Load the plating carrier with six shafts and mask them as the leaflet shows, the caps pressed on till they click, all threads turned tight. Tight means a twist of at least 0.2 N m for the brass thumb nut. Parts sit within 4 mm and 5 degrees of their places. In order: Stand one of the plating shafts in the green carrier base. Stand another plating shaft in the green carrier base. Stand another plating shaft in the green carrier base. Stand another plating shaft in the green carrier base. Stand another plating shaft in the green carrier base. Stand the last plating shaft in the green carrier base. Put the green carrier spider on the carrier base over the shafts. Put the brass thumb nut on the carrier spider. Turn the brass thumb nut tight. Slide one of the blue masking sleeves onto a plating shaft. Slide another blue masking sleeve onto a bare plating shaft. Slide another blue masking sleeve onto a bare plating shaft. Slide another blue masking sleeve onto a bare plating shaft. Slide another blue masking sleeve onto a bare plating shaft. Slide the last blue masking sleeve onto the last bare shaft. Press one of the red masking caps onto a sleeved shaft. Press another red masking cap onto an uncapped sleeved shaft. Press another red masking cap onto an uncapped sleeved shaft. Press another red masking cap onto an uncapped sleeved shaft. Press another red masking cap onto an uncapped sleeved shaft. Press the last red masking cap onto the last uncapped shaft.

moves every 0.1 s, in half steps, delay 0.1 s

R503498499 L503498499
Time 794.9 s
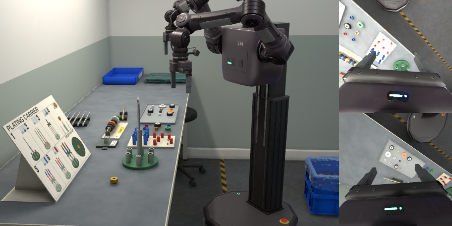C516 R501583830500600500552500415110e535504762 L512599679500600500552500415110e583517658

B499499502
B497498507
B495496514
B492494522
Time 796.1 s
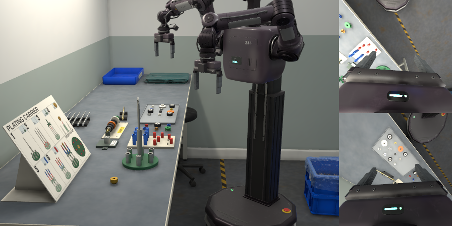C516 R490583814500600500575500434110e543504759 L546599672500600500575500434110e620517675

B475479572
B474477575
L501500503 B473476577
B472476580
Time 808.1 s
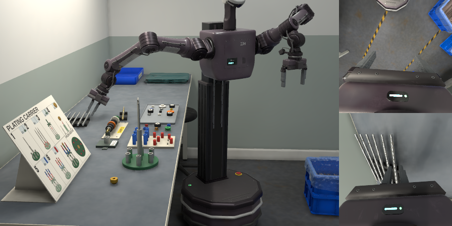C516 R386658784450583477585552503018e473559766 L650609738500600500590500543110e678527808

R490514502
hold
hold
R501498503500500500482
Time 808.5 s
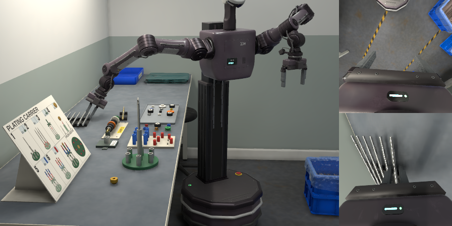C516 R385660784450583477585552503018e472560767 L651609738500600500590500543110e678527808

hold
hold
hold
hold
hold
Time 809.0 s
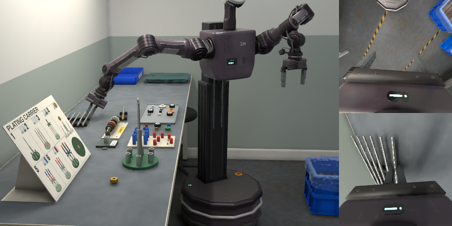C516 R384660784450583478585552503010e472560767 L651609738500600500590500543110e678527808

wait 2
R501488503
R502474501
R505456494501498503500
R515442483504494505500
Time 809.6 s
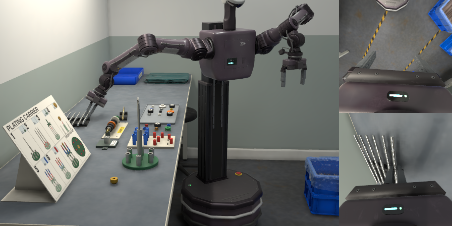C516 R385656783449583478585553504010e473557765 L650609738500600500590500543110e678527808

R529436465511486510500
R541436447514478516500
R551438432519472521500e574444444
R557442424520468522500e587452441
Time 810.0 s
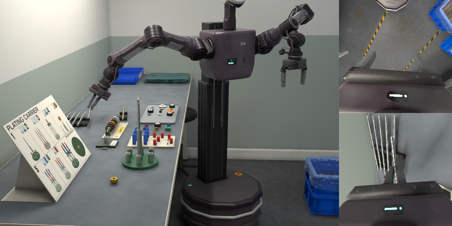C516 R393642772443580479576561523010e486545755 L651609738500600500590500543110e678527808

R561444421522468523500e594458445
R561444421522468523500e600464450
R561442421522468523500e606472456
R561442421521468520500e609482464
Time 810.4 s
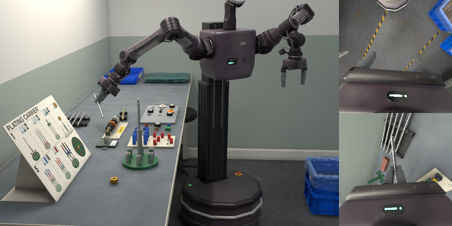C516 R407630754435573477556565551010e508537743 L651609738500600500590500543110e678527808

R562440419520468522500e611488472
R562442419522468523500
R562444419522468523500
R560446418522468523500
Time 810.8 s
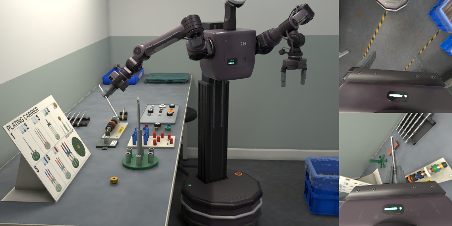C516 R420618735430566473529562573010e533535738 L651609738500600500590500543110e678527808

R563454418520468522500
R565466414520468522500
R568478411522468523500
R569484410522468523500
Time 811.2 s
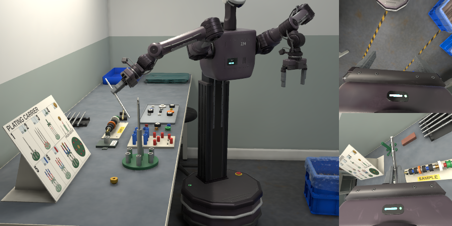C516 R435610716427559466500550587010e555540739 L651609738500600500590500543110e678527808

R570488408522468523500
R572490409520468522500e570536516
R572490409520468522500e561534518
R571490411520468522500e552536518
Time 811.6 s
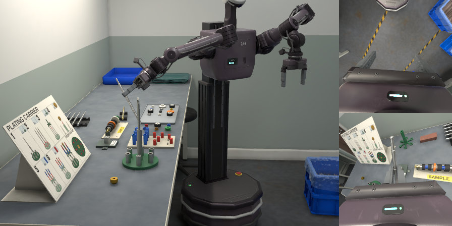C516 R450608695427553457470532590010e571549742 L651609738500600500590500543110e678527808

R572492409522468523500e545536517
R572490409521468524500e536534514
R566490415519470521500
R560492427516474517500
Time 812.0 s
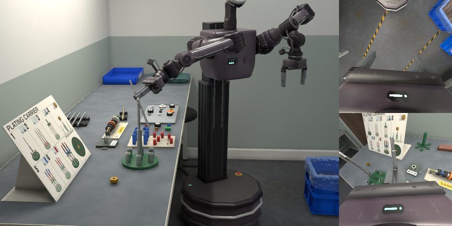C516 R465607674429548448446510583010e579556745 L651609738500600500590500543110e678527808

R543492448513480514500
R527494469509488509500
R514494487503494504500
hold
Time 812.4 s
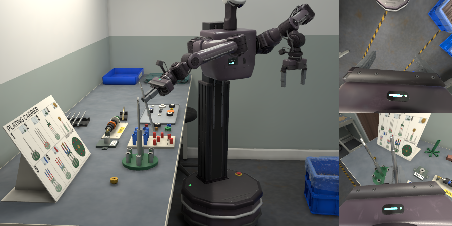C516 R472607665431547444437500578010e581558746 L651609738500600500590500543110e678527808

hold
R500498504500500500500
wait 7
R501496503
R501494503
hold
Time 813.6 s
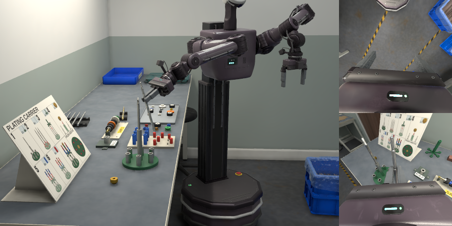C516 R472607665432547444437500578010e581558746 L651609738500600500590500543110e678527808

hold
hold
R507498490498500504500
R516498472496500507500
R528500449493500510500
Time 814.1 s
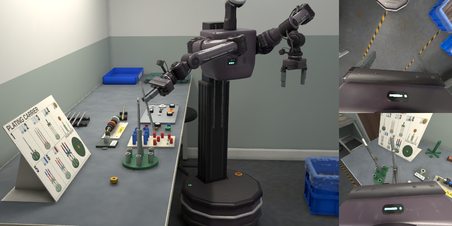C516 R473607664431546444437500578010e582560746 L651609738500600500590500543110e678527808

R538500430488500514500
R546502416485500517500
R545502408484500519500
R532502411486500518500
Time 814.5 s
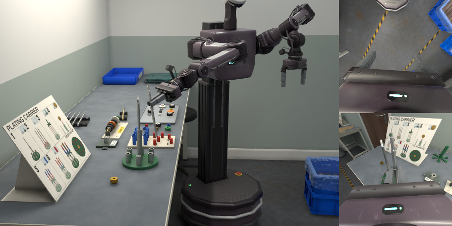C516 R481607646426532441437500578010e581570744 L651609738500600500590500543110e678527808

R512500421488500514500
R486496432491498509500
R460496441
R445496449499500502500
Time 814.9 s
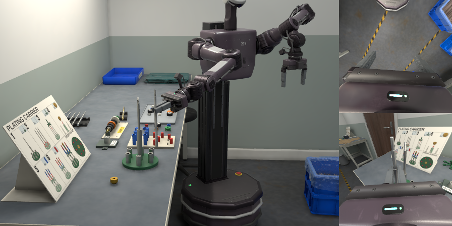C516 R482608629424521439437500578010e569577737 L651609738500600500590500543110e678527808

R441498456
R449500464
R461504475
R477504488
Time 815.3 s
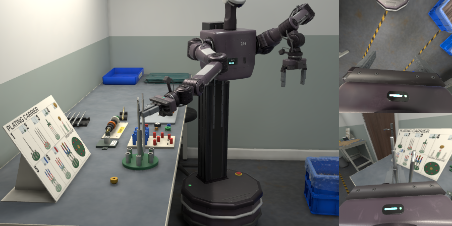C516 R470609619424521439437500578010e552579732 L650609738500600500590500543110e678527808

R490502497
R499500502
hold
hold
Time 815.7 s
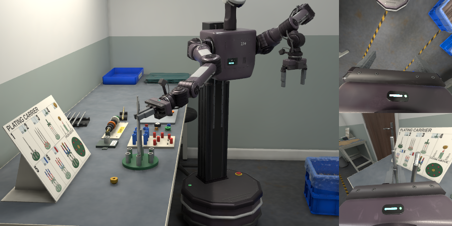C516 R468611617424521439437500578010e549580731 L651609738500600500590500543110e678527808

R499496506
hold
hold
hold
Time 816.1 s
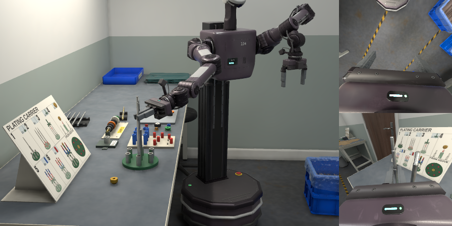C516 R468611617424521439437500578010e549580731 L651609738500600500590500543110e678527808

R501496503
R498500504
R497506505
R497508505
R500506504
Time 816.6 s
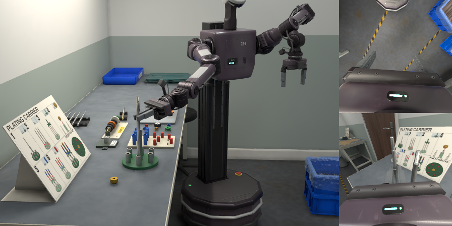C516 R468612617424521439437500578010e548581731 L651609738500600500590500543110e678527808

R500506504
R500506504
R500506504
R502506505
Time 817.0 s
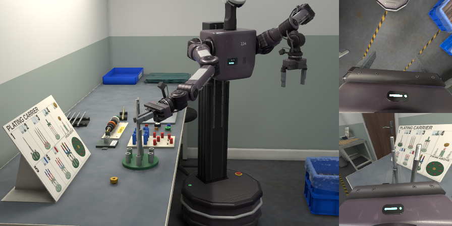C516 R467615617424521439437500578010e547583731 L651609738500600500590500543110e678527808

R502508505
R503508504
R501506503
R502506505
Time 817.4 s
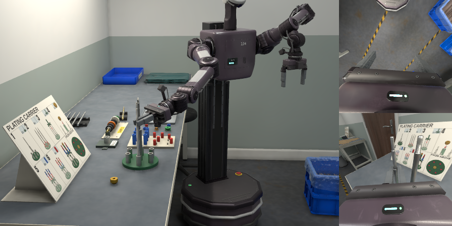C516 R467617617424521439437500578010e546584731 L651609738500600500590500543110e678527808

R502506505
R502506505
R500508504
R500508504
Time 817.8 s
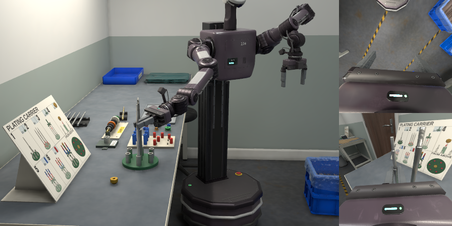C516 R467620617424521439437500578010e545586731 L651609738500600500590500543110e678527808

R502506505
R502506505500500500510
R502504505500500500508
hold
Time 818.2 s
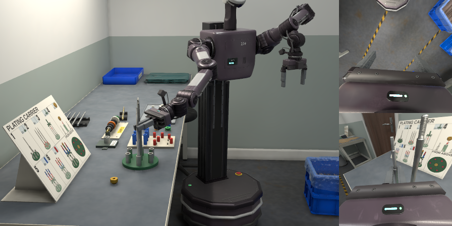C516 R467622617424521439437500578010e544587731 L651609738500600500590500543110e678527808

hold
hold
hold
hold
